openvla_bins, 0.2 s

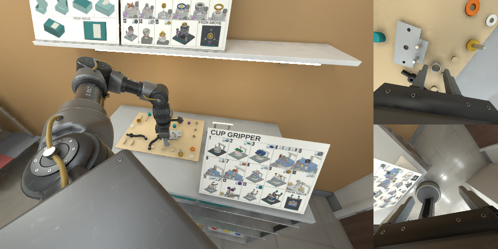R 538 146 234, 0 72 70, 72 48 -50, 110. L -113 89 767, 0 72 70, 7 70 -72, 39. Base. Head 44 44. Camera 644, 0 -72 -70

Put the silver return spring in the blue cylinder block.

128 128 128 128 128 128 255 128 134 133 128 128 128 90 128 128 128 128 128
